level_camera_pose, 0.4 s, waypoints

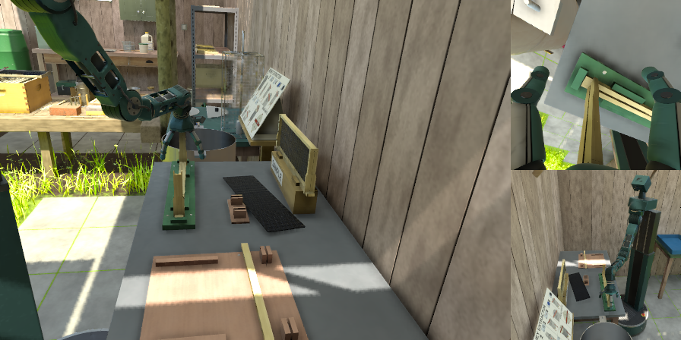R -257 488 1316, 1 100 -1, 15 -1 -99, 148, tips 0 -85 153, 72 42 153, -72 42 153. Base. Camera 554, 2 38 92, 100 -5 0
R436622579501600499515499401148t500500500i500500500m500500500 B500500500

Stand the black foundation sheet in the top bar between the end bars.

R436620579501600499515499401136t500511500i492495500m508496500
